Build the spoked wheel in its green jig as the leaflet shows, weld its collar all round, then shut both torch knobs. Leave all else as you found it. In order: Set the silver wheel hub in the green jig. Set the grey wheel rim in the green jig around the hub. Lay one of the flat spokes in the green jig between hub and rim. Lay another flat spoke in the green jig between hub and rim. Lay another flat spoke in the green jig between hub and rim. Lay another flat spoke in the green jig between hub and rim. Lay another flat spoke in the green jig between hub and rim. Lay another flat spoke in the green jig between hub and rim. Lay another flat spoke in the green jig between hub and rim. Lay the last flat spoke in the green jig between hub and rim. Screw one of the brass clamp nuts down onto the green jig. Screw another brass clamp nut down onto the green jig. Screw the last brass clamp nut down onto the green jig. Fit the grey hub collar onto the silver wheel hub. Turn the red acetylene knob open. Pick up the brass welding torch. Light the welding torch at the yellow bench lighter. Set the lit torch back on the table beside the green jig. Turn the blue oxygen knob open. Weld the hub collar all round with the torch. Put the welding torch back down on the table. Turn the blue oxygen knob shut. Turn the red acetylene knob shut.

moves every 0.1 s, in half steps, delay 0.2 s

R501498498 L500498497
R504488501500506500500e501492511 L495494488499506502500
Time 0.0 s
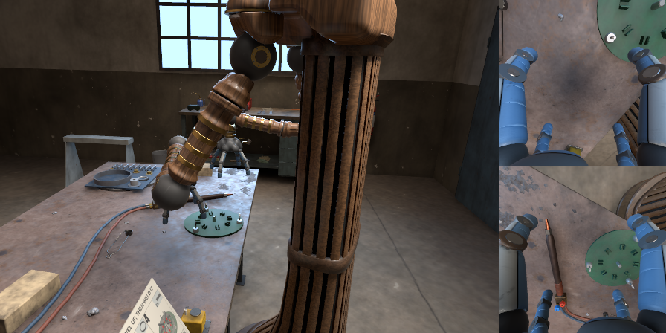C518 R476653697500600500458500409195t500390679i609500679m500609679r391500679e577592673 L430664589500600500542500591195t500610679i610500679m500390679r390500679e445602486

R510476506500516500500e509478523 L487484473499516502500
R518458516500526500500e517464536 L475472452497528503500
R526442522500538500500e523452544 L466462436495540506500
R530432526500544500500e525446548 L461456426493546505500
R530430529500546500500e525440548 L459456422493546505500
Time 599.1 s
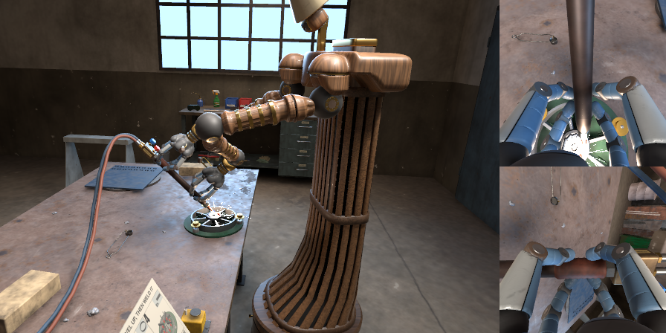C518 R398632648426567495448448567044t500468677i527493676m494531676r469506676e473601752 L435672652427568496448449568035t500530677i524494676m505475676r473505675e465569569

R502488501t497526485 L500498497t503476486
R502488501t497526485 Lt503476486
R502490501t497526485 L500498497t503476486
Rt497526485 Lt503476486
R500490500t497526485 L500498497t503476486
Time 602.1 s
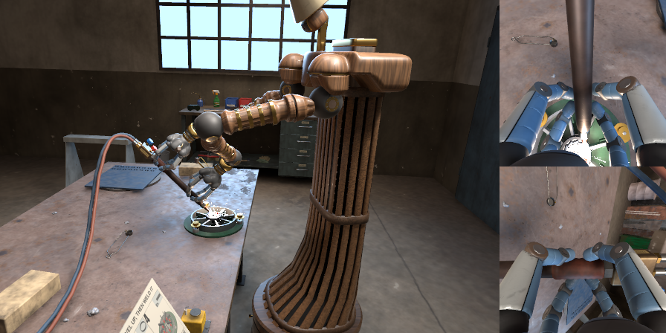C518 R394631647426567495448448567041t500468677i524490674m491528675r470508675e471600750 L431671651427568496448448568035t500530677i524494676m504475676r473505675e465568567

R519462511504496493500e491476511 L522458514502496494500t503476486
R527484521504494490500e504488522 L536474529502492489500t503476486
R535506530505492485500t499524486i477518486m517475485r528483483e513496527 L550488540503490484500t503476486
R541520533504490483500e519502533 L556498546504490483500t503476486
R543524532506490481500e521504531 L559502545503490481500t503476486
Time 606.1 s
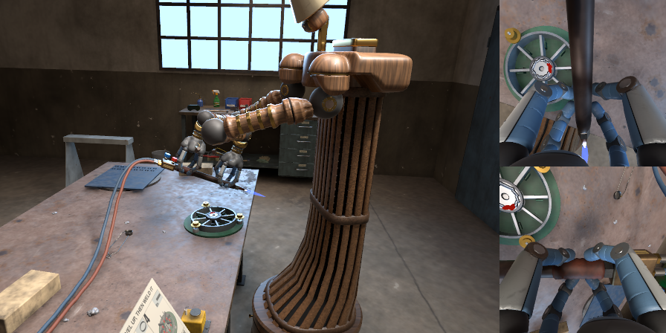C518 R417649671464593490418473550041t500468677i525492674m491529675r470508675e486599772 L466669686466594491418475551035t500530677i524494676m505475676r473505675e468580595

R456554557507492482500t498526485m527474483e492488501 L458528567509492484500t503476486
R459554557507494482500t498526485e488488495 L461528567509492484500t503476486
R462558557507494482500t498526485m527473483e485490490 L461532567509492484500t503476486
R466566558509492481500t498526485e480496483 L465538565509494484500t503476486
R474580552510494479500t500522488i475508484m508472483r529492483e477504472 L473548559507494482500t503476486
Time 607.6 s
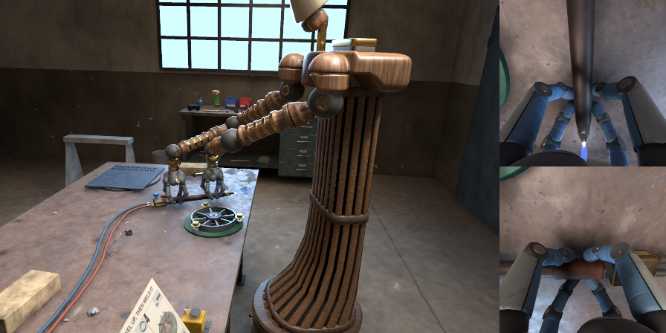C518 R400703700500600500409500541040t500469677i524491674m490529675r470509675e481605761 L451703721502600501409501542035t500530677i524494676m505475676r473505675e484596627

R506490500 Lt503476486
Lt503476486
R504498501t500514494i485504492m504483492r518496492 Lt503476486
Rt500502499i497501499m501497499r503499499 Lt503476486
Rt500499500i501500500m500501500r499500500 Lt503476486
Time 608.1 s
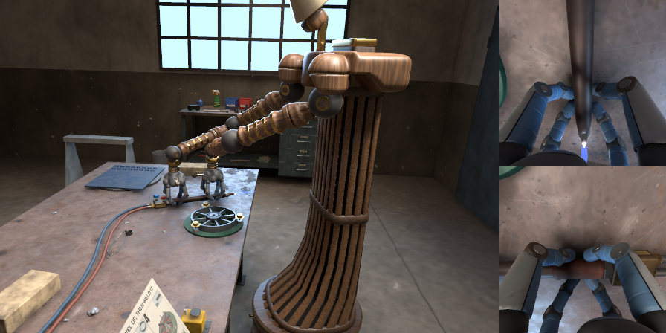C518 R400704700501600500409501541040t500469677i524491674m490529675r470509675e481606760 L451704721502600501409501542035t500530677i524494676m505475676r473505675e484597628

R503494500t500499500i502500500m501501500r499499500 Lt503476486
Rt500498500i502501500m501502500r498499500 Lt503476486
Ri502501500m501502500r498499500 Lt503476486
Rt500492500i512504502m504510501r491496501 Lt503476486
Rt500487500i520505503m508515502r487493502 Lt503476486
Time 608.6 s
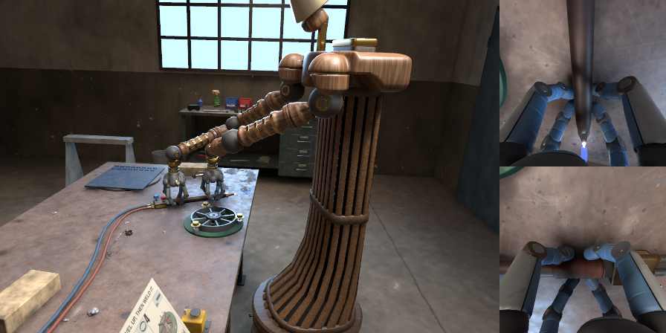C518 R400704700501600500408501540046t500465678i527490674m489531676r468510676e481606760 L451704721502600501409501542035t500530677i524494676m505475676r473505675e485597628

Rt500485500i519508503m508513502r488493502 Lt503476486
Rt500494501i511506503m506508502r493495502 Lt503476486
Rt500500501r496497501 Lt503476486
Rm502502501 Lt503476486
Lt503476486
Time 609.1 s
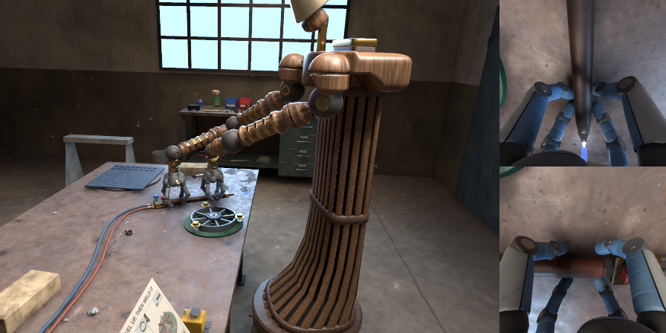C518 R400704700501600500408501540076t500450678i547498678m498545678r455502678e481605760 L451704721502600501409501542035t500530677i524494676m505475676r473505675e485597628

Lt503476486
R504490498 Lt503476486
R504470498i500501500 Lt503476486
R501448498 Lt503476486
R501430498e488468514 Lt503476486
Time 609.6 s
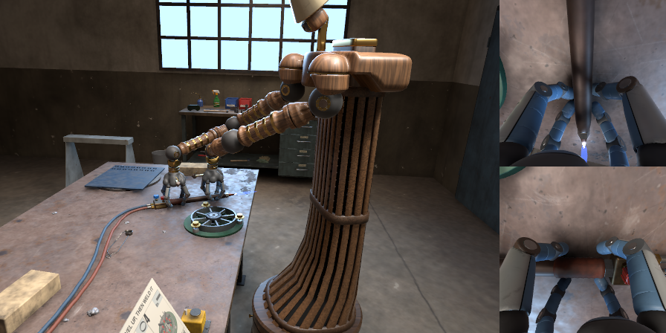C518 R401704700501600500408501540075t500453679i547499679m500547679r453501679e481605760 L451704721502600501409501542035t500530677i524494676m505475676r473505675e485597628

R503426500e487464515 Lt503476486
R501436498 Lt503476486
R503458497 Lt503476486
R501478498 Lt503476486
Lt503476486
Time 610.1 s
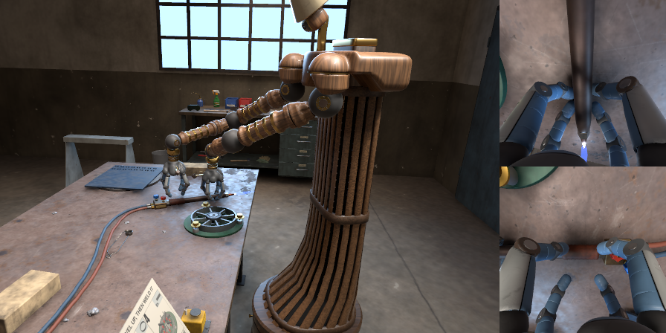C518 R400687700501600500408501540075t500453679i547500679m500547679r453501679e480598765 L451704721502600501409501542035t500530677i524494676m505475676r473505675e485597628

Lt503476486
Lt503476486
Rt500498501i503500501m500502501r497499501 Lt503476486
Rt500486504i521500504m500514504r479499504 Lt503476486
Rt500464505i552500502m500536505r444500502 Lt503476486
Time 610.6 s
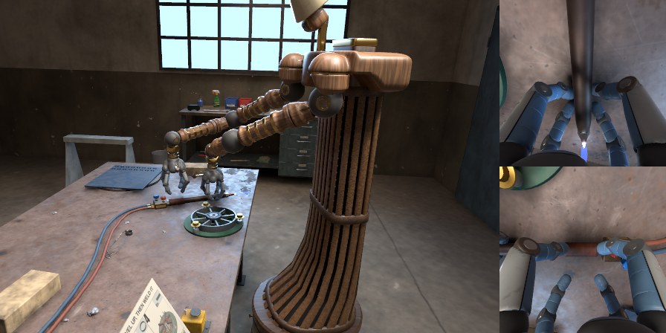C518 R400685700501600500408501540075t500453679i547500679m500547679r453501679e479597765 L451704721502600501409501542035t500530677i524494676m505475676r473505675e485597628

Rt500448501i583500485m500550501r416500485 Lt503476486
Rt500455496i568500481m500547496r425500476 Lt503476486
Rt500473495i541500482m500531495 Lt503476486
Rt500488496i516500489m500515496r481500486 Lt503476486
Ri511500492 Lt503476486
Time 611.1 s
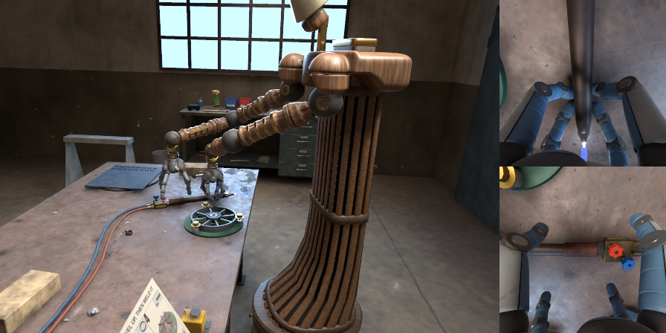C518 R400685700501600500408501540174t500401682i623500673m500595683r373500672e479597765 L451704721502600501409501542035t500530677i524494676m505475676r473505675e485597628

Ri509500493 Lt503476486
Rt500500501r497500497 Lt503476486
R501498498500496500500t500508500i503500497m500496500r497500497 Lt503476486
R497498497500484500500t500514500m500490500 Lt503476486
R491498495502472501500i501500499m500488500 Lt503476486
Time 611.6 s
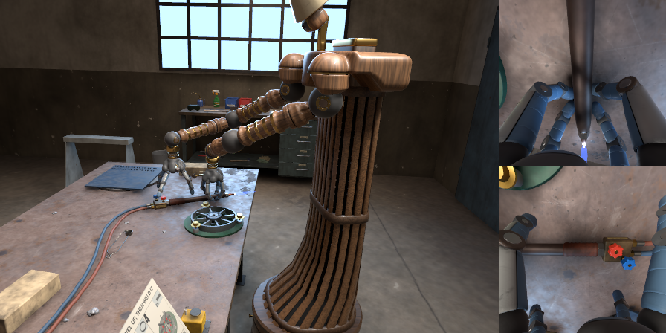C518 R400685700501600500408501540195t500389679i644500659m500610679r357500660e479597765 L451704721502600501409501542035t500530677i524494676m505475676r473505675e485597628

R487498494502462501500t500508500m500489500 Lt503476486
R482496493500454500500t500506500m500489500e475478486 Lt503476486
R478496494500450500500t500505500m500489500e475476486 Lt503476486
R480496496500450500500t500505500m500489500e479482484 Lt503476486
R481498494499450502500t500506500m500489500e480484483 Lt503476486
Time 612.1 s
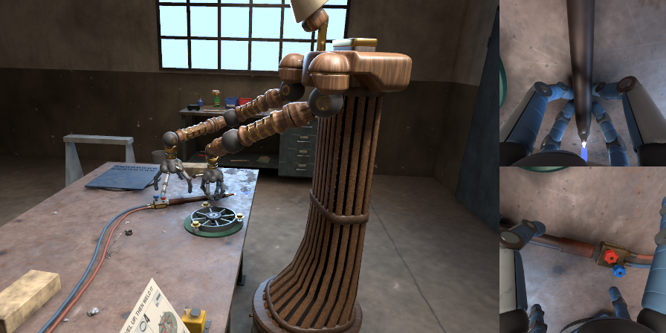C518 R397685699501600501401501511169t500406679i646500657m500594679r358500661e476594764 L451704721502600501409501542035t500530677i524494676m505475676r473505675e485597628

R481498494499450502500t500507500m500488500 Lt503476486
R481498494500450500500t500508500m500488500 Lt503476486
R481496494500450500500t500508500m500488500 Lt503476487
R481496494500450503500t500508500m500488500 Lt503476486
R481498494500450503500t500508500m500488500e482486481 Lt503476486
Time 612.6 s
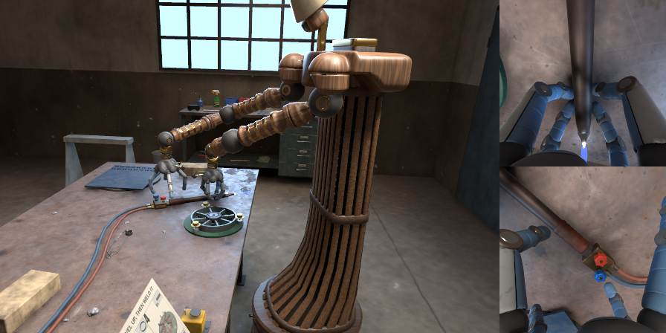C518 R391685698501600500407501463141t500416679i646500657m500576679r358500661e471589760 L451704721502600501409501542035t500530677i524494676m505475676r473505675e485597628

R481498494500450500500t500508500m500488500e481484479 Lt503476486
R480496496500450500500t500508500m500488500e483488477 Lt503476486
R482498493500450500500t500510500m500488500e486492477 Lt503476486
R481498494500450503500t500512500m500488500e484494478 Lt503476486
R481496494500450503500t500512500m500487500e484492478 Lt503476486
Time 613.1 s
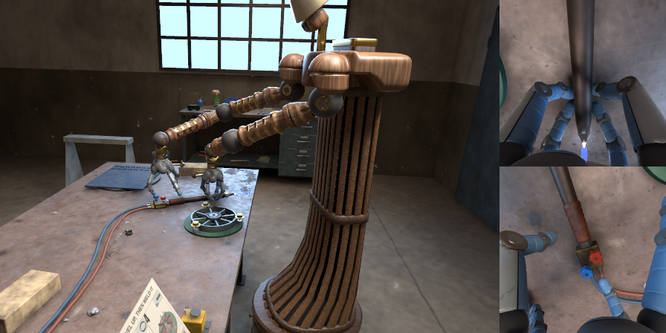C518 R385685697501600500436501423111t500428679i646500657m500559679r358500661e466585756 L451704721502600501409501542035t500530677i524494676m505475676r473505675e485597628

R481496494500450500500t500512500m500487500 Lt503476486
R480496496500450500500t500512500m500487500 Lt503476486
R482498493499450502500t500512500m500487500 Lt503476486
R483498496500450503500t500512500m500494500 Lt503476486
R483498496502454501500t500512500m500494500 Lt503476486
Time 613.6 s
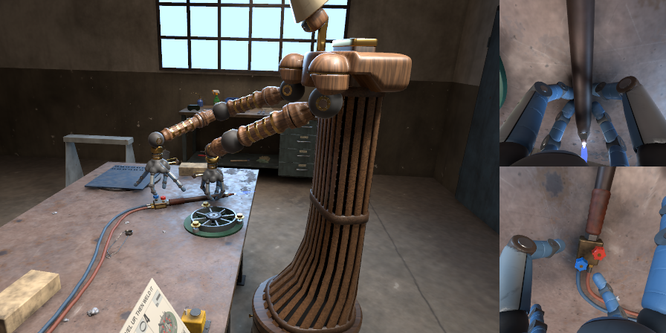C518 R379685697500600500481500402074t500447679i646500657m500540679r358500661e462583751 L451704721502600501409501542035t500530677i524494676m505475676r473505675e485597628

R488496495500466500500t500512500m500496500e487494475 Lt503476486
R495496496499478502500t500509500m500498499 Lt503476486
R498496499t500505498i498500502m500489496r498500498 Lt503476486
Rt500501500i500500501m500499500r496500497 Lt503476486
Rt500502499m500498499 Lt503476486
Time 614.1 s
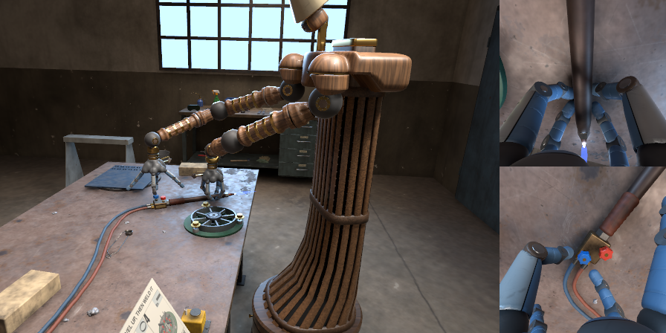C518 R374685696500600499518499402046t500465679i646500657m500531679r358500661e460582747 L451704721502600501409501542035t500530677i524494676m505475676r473505675e485597628

R503498497t500509497i496500504m500492496r499500499 Lt503476486
R504502495t500500501i499500500m500502501r498500498 Lt503476486
R507512492t500498501i501500499m500502501r499500499 Lt503476486
R508520491t500502499i500499500m500497499r503500502 Lt503476486
R507522492t500501500i502500498m500504501r499500499 Lt503476486
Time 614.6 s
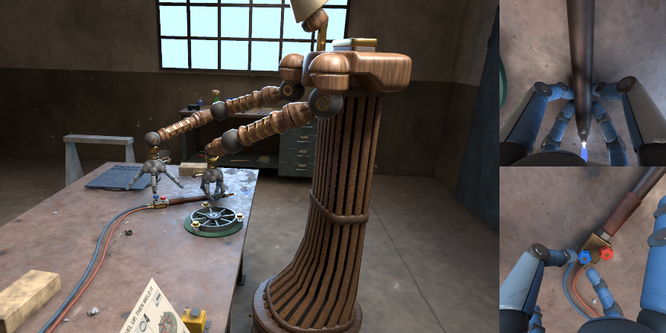C518 R374686696500600499518499402031t500472677i643500660m500523676r355500659e460582747 L451704721502600501409501542035t500530677i524494676m505475676r473505675e485597628

R504520495t500501501 Lt503476486
R504518498 Lt503476486
R503514500 Lt503476486
R503506500 Lt503476486
Lt503476486
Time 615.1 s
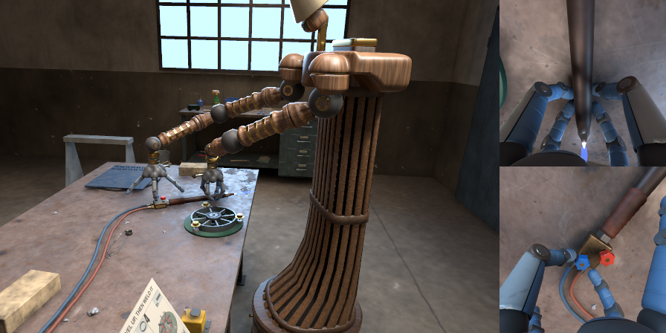C518 R375692694500600499518499402039t500470679i645500658m500529678r354500658e460586744 L451704721502600501409501542035t500530677i524494676m505475676r473505675e485597628

Rt500502500m500499501 Lt503476486
Rt500508500m500494501 Lt503476486
Rt500512500m500488500 Lt503476486
Rt500503499i500500501m500496498r501500501 Lt503476486
Rt500506497i496500504m500490495r504500504 Lt503476486
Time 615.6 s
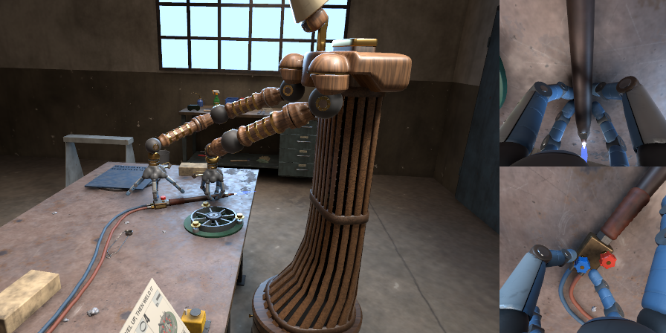C518 R375693695500600499518499402036t500473679i646500657m500529679r354500657e461586744 L451704721502600501409501542035t500530677i524494676m505475676r473505675e485597628

Rt500508495i492500506m500488493r507500506 Lt503476486
Rt500510495i492500506m500487494r508500506 Lt503476486
Ri492500506r508500506 Lt503476486
Ri492500506r508500506 Lt503476486
Ri492500505r508500505 Lt503476486
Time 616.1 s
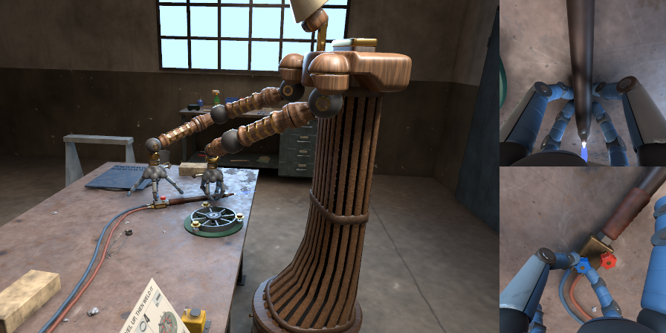C518 R375693695499600499518499402020t500480678i639500663m500519677r360500663e461586744 L451704721502600501409501542035t500530677i524494676m505475676r473505675e485597628

Ri492500505r508500505 Lt503476486
R503496497500502500500i492500505r508500505 Lt503476486
R503496497500534500500i492500505r508500505e507530485 Lt503476486
R504496495500574500500i491500505r509500505e525570480 Lt503476486
R504496498500594500500i491500504r507500504e533590471 Lt503476486
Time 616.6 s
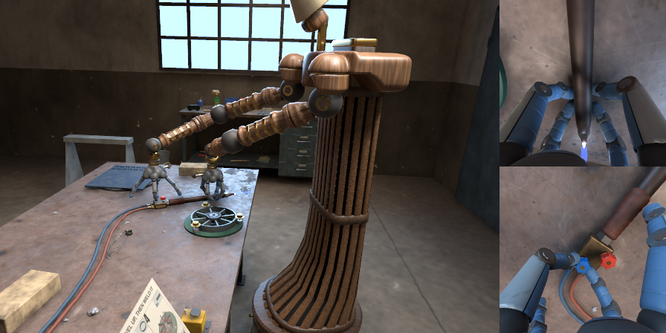C518 R375693695500600499518499402020t500480678i628500670m500519677r372500671e461586744 L451704721502600501409501542035t500530677i524494676m505475676r473505675e485597628

R504498501503598500500e529576464 Lt503476486
R506498500503598500500i496500502r504500502 L504494498501498498500t503476486
R504498498502596501500 Lt503476486
R504498498502594501500t500507497m498490495r501500500 Lt503476486
R504496498500566500500t500503499m499496498 Lt503476486
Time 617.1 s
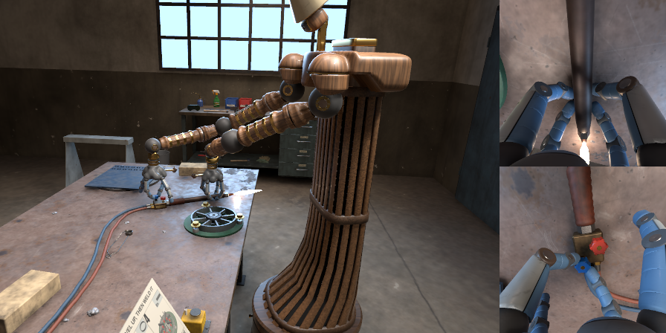C518 R375693694500600500439500421020t500480678i617500676m501519677r381500676e468604739 L451704721502600501409501541035t500530677i524494676m505475676r473505675e485597628

R503498500500528500500t500499500i501500499m499500500r498500499 Lt503476486
R503498500t500499500m498501500 Lt503476486
Rt500498500m498502500 Lt503476486
Rt500498500m499502500 Lt503476486
Rt500496500m499504500 Lt503476486
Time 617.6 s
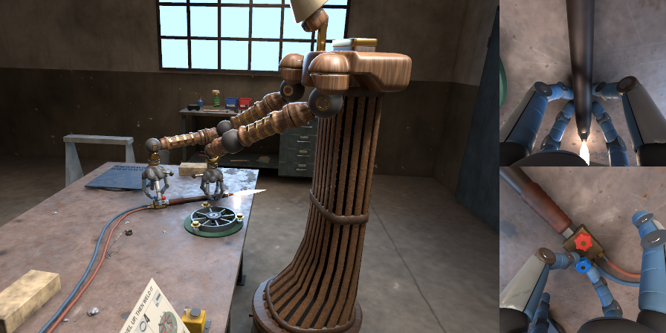C518 R375693694500600500409500459022t500479678i616500676m502521678r382500676e470607737 L451704721502600501409501541035t500530677i524494676m505475676r473505675e485597628

Rt500494500i513500494m499506500r487500493 Lt503476486
Rt500494501i516500491m499506501r482500489 Lt503476486
Ri520500488m499505501r480500487 Lt503476486
Ri516500489r486500490 Lt503476486
Ri513500491r490500492 Lt503476486
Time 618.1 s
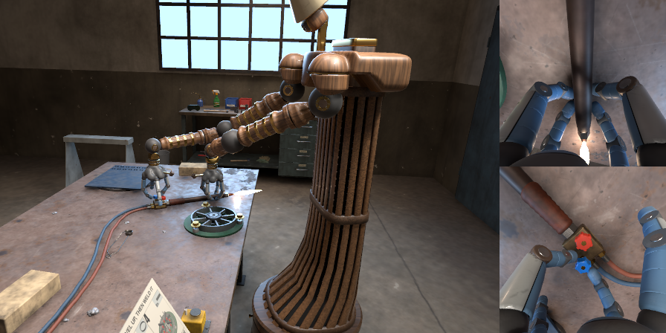C518 R375693695500600500409500458035t500472678i627500671m501527678r371500671e470607737 L451704721502600501409501541035t500530677i524494676m505475676r473505675e485597628

Ri508500494r494500495 Lt503476486
Lt503476486
Rr497500497 Lt503476486
Ri501500499 Lt503476486
R504484498 Lt503476486
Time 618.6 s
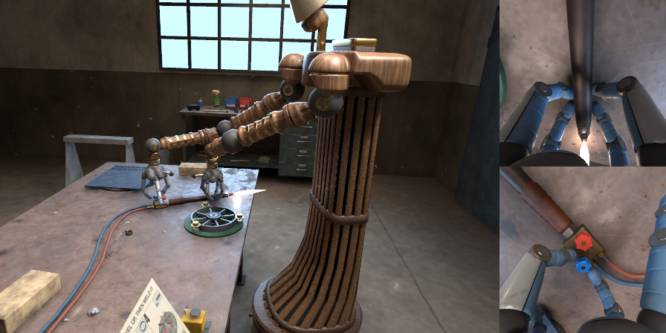C518 R375693695500600500409500458039t500471679i645500659m500529678r356500659e470607737 L451704721502600501409501541035t500530677i524494676m505475676r473505675e485597628

R504468498500498500500r497500497e489482504 Lt503476486
R505462497500486500500 Lt503476486
R508468497500472500500 Lt503476486
R512480495500462500500 Lt503476486
R512488495500456500500 Lt503476486
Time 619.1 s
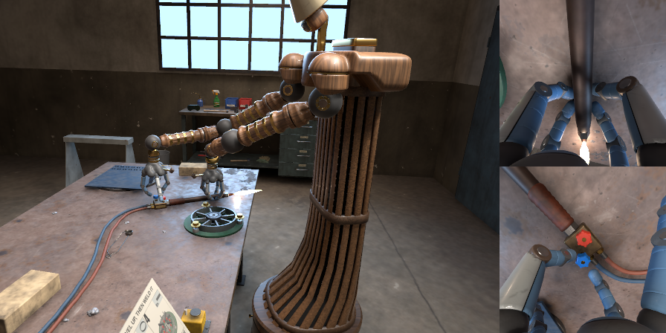C518 R375687694500600500413500452039t500471679i646500658m500529678r357500660e469605740 L451704721502600501409502541035t500530677i524494676m505475676r473505675e485597628

R514494493500452500500 Lt503476486
R514496493501452498500 Lt503476486
R512496495501452498500e493488502 Lt503476486
R512498495500452500500e493486508 Lt503476486
R512498495500452500500 Lt503476486
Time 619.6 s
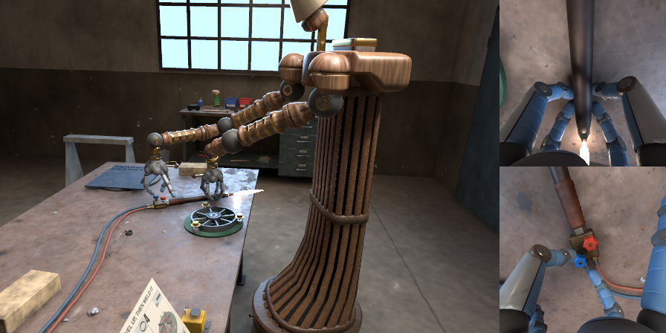C518 R378686693500600500438500422039t500471679i646500658m500529678r357500660e470604743 L451704721502600501409501541035t500530677i524494676m505475676r473505675e485597628

R514496493500452500500 Lt503476486
R514496493500452500500 Lt503476486
R515496495500452500500 Lt503476486
R515496495500454500500 Lt503476486
R512498495500454500500 Lt503476486
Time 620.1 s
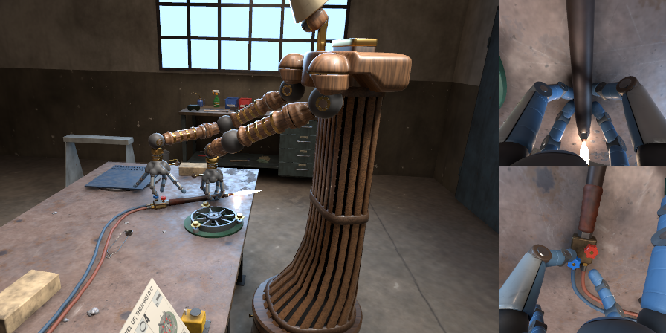C518 R380686692499600500481500402039t500471679i646500658m500529678r357500660e470602746 L451704721502600501409501541035t500530677i524494676m505475676r473505675e485597628

R512498495500452500500e493486502 Lt503476486
R514496493500452500500 Lt503476486
R514496493500454500500 Lt503476486
R512498495500454500500 Lt503476486
R510496495500462500500 Lt503476486
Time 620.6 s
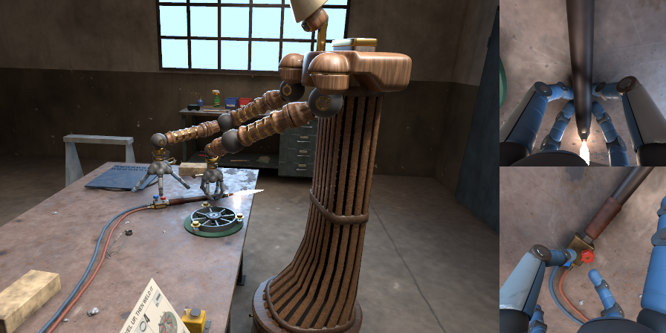C518 R383685691499600500527500404039t500471679i646500658m500529678r357500660e470599749 L451704721502600501409502541035t500530677i524494676m505475676r473505675e485597628

R508496497500474500500 Lt503476486
R507498498500486500500 Lt503476486
R504498498500494500500 Lt503476486
Lt503476486
Lt503476486
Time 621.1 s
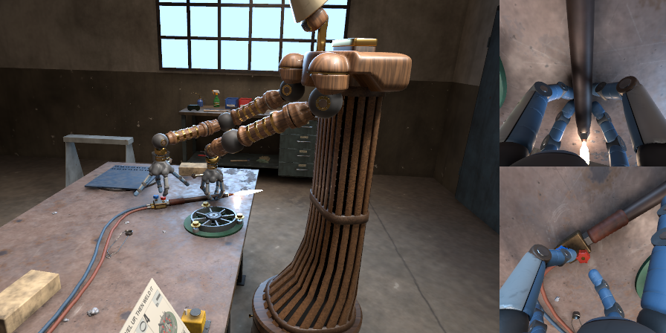C518 R386686690499600500556500417039t500471679i646500658m500529678r357500660e470598750 L451704721502600501409501541035t500530677i524494676m505475676r473505675e485597628

Lt503476486
R503504500 Lt503476486
R503514500 Lt503476486
R504520498 Lt503476486
R504522498 Lt503476486
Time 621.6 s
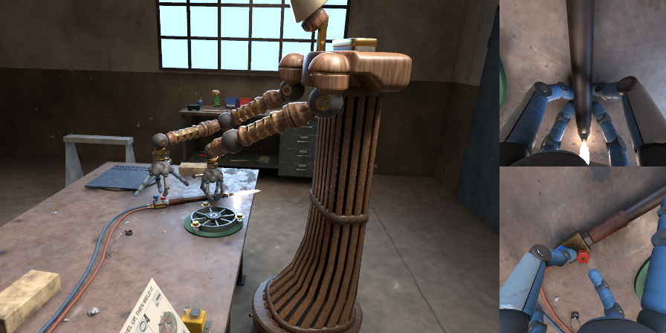C518 R385686690500600500556500417039t500471679i646500658m500529678r357500660e470598750 L451704721502600501409501541035t500530677i524494676m505475676r473505675e485597628

R504520498 Lt503476486
R504516498e495502490 Lt503476486
R503510500 Lt503476486
R501502498 Lt503476486
Lt503476486
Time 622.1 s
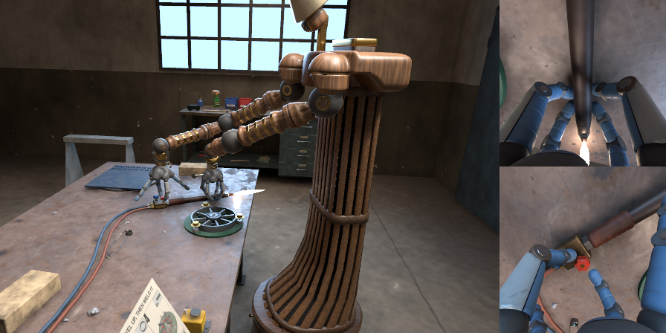C518 R386692690500600500556500417039t500471679i646500658m500529678r357500660e470600749 L451704721502600501409501541035t500530677i524494676m505475676r473505675e485597628

Rt500502500r497500497 Lt503476486
Rt500507500m500494501 Lt503476486
Rt500511500m500489501 Lt503476486
Rt500506500m500489500 Lt503476486
Rt500505500m500493499 Lt503476486
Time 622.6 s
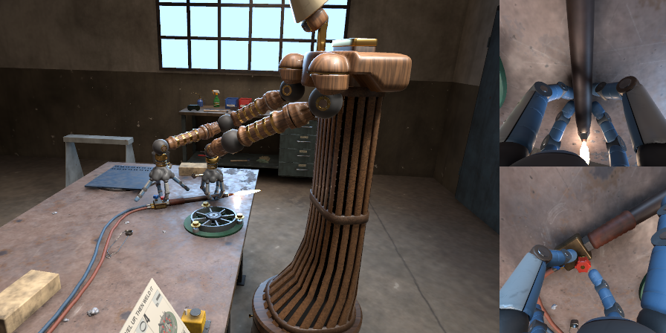C518 R386693690500600500556500417033t500475679i646500658m500527679r358500661e470600749 L451704721502600501409501541035t500530677i524494676m505475676r473505675e485597628

Rt500503498i499500500m500497497 Lt503476486
Rt500507496i496500503m500492495r499500499 Lt503476486
Rt500509494i492500506m500488492r504500503 Lt503476486
Rt500510495i492500506m500487493r507500506 Lt503476486
Rt500509495i492500506r507500506 Lt503476486
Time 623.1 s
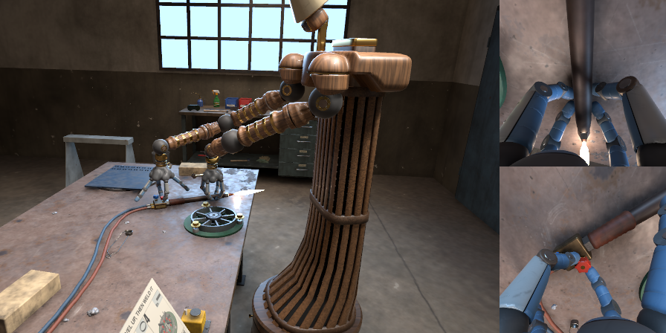C518 R386693690499600500556500417021t500480679i644500659m500520679r358500661e470601749 L451704721502600501409502541035t500530677i524494676m505475676r473505675e485597628

Rt500510495i492500506r505500504 Lt503476486
Ri492500505r505500503 Lt503476486
Ri492500505 Lt503476486
Ri492500505r502500501 Lt503476486
Ri492500504r505500503 Lt503476486
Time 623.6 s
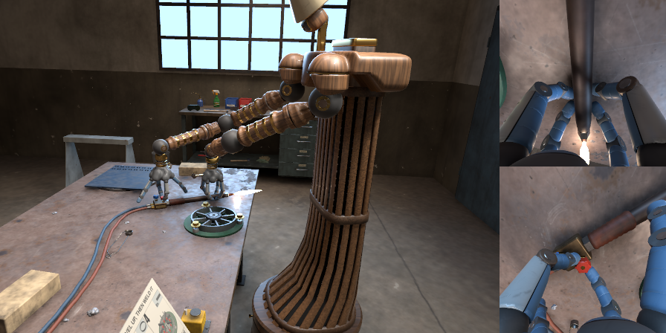C518 R386693690499600500556500417019t500480678i632500668m500519678r369500670e470601749 L451704721502600501409502541035t500530677i524494676m505475676r473505675e485597628

Ri492500504r506500504 Lt503476486
R503494497i493500504 Lt503476486
Lt503476486
Ri495500503r501500500 Lt503476486
Rr499500499 Lt503476486
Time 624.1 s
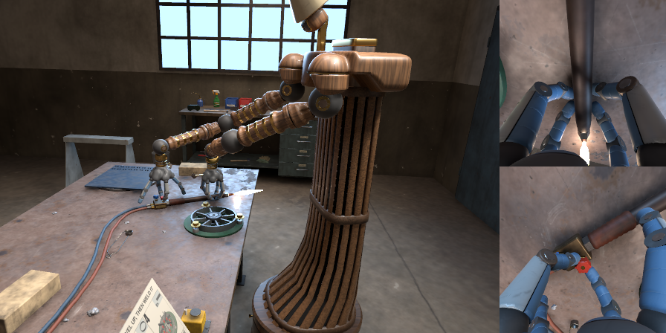C518 R386693690500600500556500417019t500480678i620500674m500520678r375500674e470601748 L451704721502600501409502541035t500530677i524494676m505475676r473505675e485597628

Lt503476486
R504494498500512500500r502500501 Lt503476486
R504494498500548500500 Lt503476486
R501494498500582500500 Lt503476486
R501494498500596500500e506520484 Lt503476486
